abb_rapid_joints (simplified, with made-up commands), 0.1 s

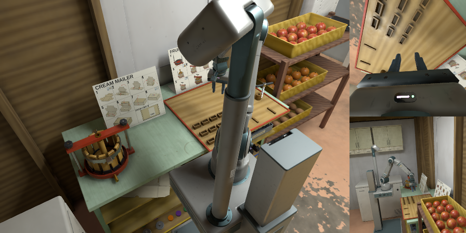R joints 49 30 23 110 -21 39 38, 478 -257 193, 5 -7 -100, 77 63 -1, 38. Torso joints 562. Base. Camera -379 450 1005, 66 -33 -67, -49 -87 -5
MoveAbsJ [48.6,29.5,22.6,110.4,-21.2,39.2,37.7], v10, fine, tool0;
g_MoveTo 37.7;
Set_torso [562.5];
Set_base [0.0,0.0,0.0];

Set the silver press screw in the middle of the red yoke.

MoveAbsJ [51.3,33.7,19.4,104.0,-20.9,40.4,40.3], v400, fine, tool0;
